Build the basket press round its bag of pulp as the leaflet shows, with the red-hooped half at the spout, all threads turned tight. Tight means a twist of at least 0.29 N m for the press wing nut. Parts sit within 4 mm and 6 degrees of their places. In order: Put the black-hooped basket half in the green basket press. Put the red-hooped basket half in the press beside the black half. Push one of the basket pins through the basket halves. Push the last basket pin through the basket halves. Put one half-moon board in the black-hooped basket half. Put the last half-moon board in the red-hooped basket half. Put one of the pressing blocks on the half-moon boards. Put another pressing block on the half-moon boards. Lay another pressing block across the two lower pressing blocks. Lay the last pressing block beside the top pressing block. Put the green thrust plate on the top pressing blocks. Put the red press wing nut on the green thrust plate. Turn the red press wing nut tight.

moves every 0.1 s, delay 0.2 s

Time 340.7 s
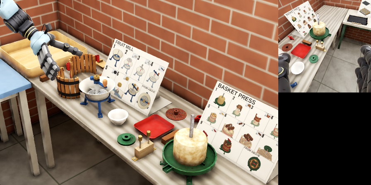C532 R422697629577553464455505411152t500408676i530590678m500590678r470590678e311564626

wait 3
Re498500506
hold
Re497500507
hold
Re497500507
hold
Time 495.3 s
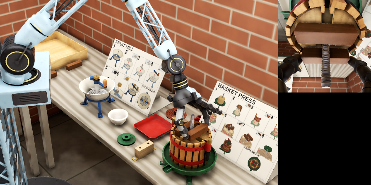C532 R559749579535586463575497566104t500437676i530626656m500564680r470626655e467602639

hold
Rt500498499
Rt500496499
Rt500495499
Rt500501500
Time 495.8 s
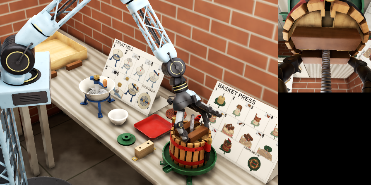C532 R558751580535586463576498566105t500434676i530626656m500563680r470626655e467603639

Rt500508501
Rt500506501m500493500r500501499
Rt500501500m500501500r500501500
Rt500499500m500501500
Rm500501500
Rt500499500m500501500
Rt500498500
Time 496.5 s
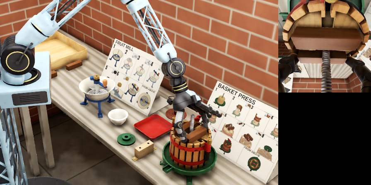C532 R558751579535586463576498565109t500428675i530626656m500560680r470627655e467603639

Rt500495499m500504500
Rt500497500i500499501m500508499r500499501
Rt500500501m500508499
Rm500506498r500498502
Rt500503501m500504499
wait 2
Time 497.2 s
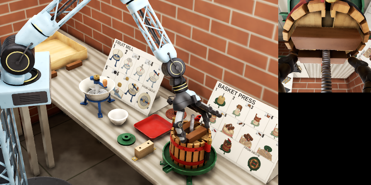C532 R558751579535586463576498566119t500426675i530625656m500568679r470626656e467603639

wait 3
Rt500504500m500499499
R499500499t500506500m500497499
R498500499m500496499
R498500499m500495500
Rm500495500
Rt500503500
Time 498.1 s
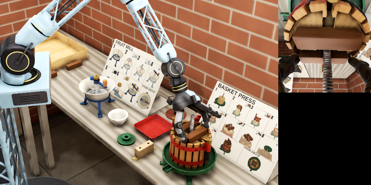C532 R558751579535586463575498566111t500432675i530625656m500566678r470625657e467603639

hold
Rt500503501i500499501m500493501
Rt500512501i500496504m500479500r500496503
Rt500520501i500492507m500467498r500492507
Rt500518501i500491507m500472499r500492507
Rt500516501i500492507m500477499r500492506
Rt500512501i500492506m500482500r500492506
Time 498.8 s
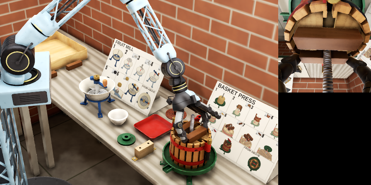C532 R558751579535586463576498566104t500433676i530619662m500561678r470619662e467603639

Rt500509501i500492505m500487500r500492506
R500501499t500507500i500492505m500490500r500492505
R501500500t500504500i500494504m500494500r500495503
R502499501t500503500i500496502m500495500r500501499
R502499503i500499500m500496500r500502498
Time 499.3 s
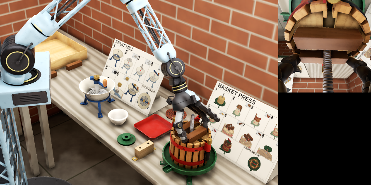C532 R558751579535586463576498565105t500433676i530607670m500562678r470607671e467603639

R502500503t500503500i500504497r500503498
R501500503i500507495r500503497
Rt500504500i500506496m500494500
Rt500505501i500502499m500492501r500501499
Rt500506501i500498502m500491500r500498502
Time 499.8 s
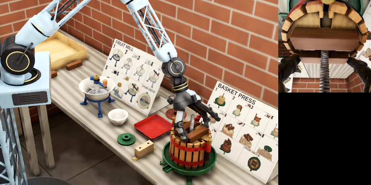C532 R559751580535586463576498565106t500433675i530611667m500562678r470611667e467603640

Ri500495503r500496503
Rt500504500i500496502m500494500
Rt500501500i500501499m500498500r500500499
R500499500t500499500i500504497m500501500r500503498
hold
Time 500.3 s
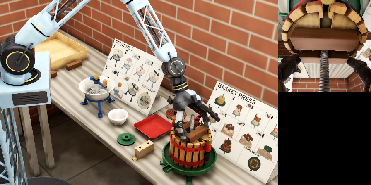C532 R559751580535586463576498566106t500432676i530607669m500562678r470608669e467603640

Rt500499500m500501500
Rt500499500m500501500
Rt500496500m500503500
Rt500494500i500505497m500507500r500504497
Rt500496500i500507495m500506500r500509494
Rt500499500i500510493r500510492
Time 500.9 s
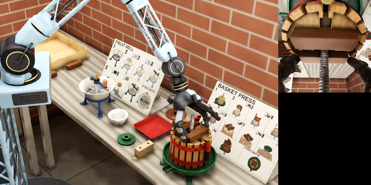C532 R559750580535586463576498566114t500429676i530612666m500566678r470612667e467603639

Ri500508494r500508493
Ri500507495r500504496
Rr500503497
Ri500502498r500506494
hold
hold
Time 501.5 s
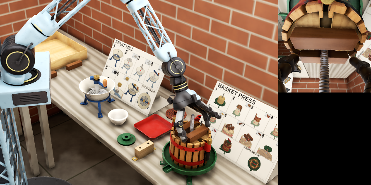C532 R559750580535586463576498566118t500428676i530624657m500570678r470618663e467603640

R500490500t500497500m500503500
R499480502500499500500t500494500m500506500
R495475508501499501500
R489478516502500502500
R483480528504500502500
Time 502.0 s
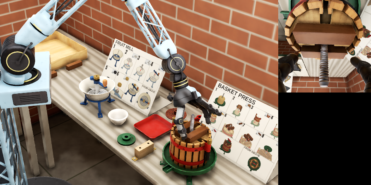C532 R558744582535586464575497566127t500424676i530624657m500574678r470619662e463599638

R477480538505500501500
R471483544505499501500
R470487548505499501500
R469491549506499500500
R469492549507499499500
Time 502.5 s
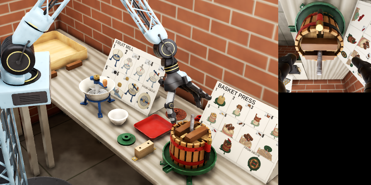C532 R546736600534589471574494567130t500422676i530624657m500575678r470619662e450587641

R468494549507499498500
R468496549507499498500
R467497550507499497500
R467497549507499497500
R467497549508498497500
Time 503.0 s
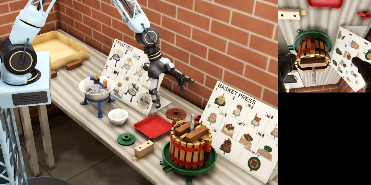C532 R531733625538591481573483567130t500422676i530624657m500575678r470619662e435578648

R468498549508498497500
R468498549509498497500
R467499549509498497500
R468499548510497497500
R468500548510497498500
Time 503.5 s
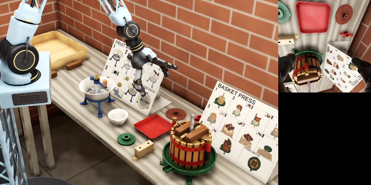C532 R515732650544590495569469565130t500422676i530624657m500575678r470619662e421573653

R468499548510496499500
R467499549510496500500
R466499548510496500500
R466500548510496501500
R466500549509496502500
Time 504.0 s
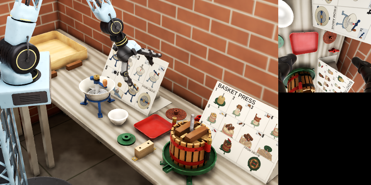C532 R498731675546588512565457563130t500422676i530624657m500575678r470619662e411570654

R467500547509496503500
R466500547509495504500
R466500547509495505500
R465500547508495506500
R465501547508495507500
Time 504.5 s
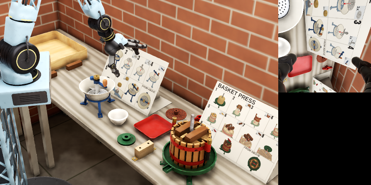C532 R481731699541587528562451561130t500422676i530624657m500575678r470619662e408568652

R465501547507495507500
R465502546507495508500
R463502547506495509500
R464504546505496510500
R465505545504496511500
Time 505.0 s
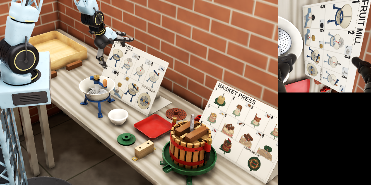C532 R463732723528587540564452560130t500422676i530624657m500575678r470619662e411569652

R464507546503496511500
R465509546502496512500
R465511546502496512500
R467513545501496512500
R466514545501496512500
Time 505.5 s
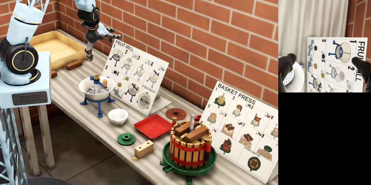C532 R445736746510589545568462562130t500422676i530624657m500575678r470619662e422575657

R467516546500497512500
R468519545499497512500
R469521545499498511500
R470522545499498510500
R471523545499498510500
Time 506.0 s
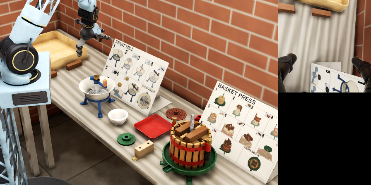C532 R428744768490590543571476566130t500422676i530624657m500575678r470619662e436588671

R471525545499498510500
R472526544499499509500
R472527544499499508500
R473529543499499507500
R474532542500499507500
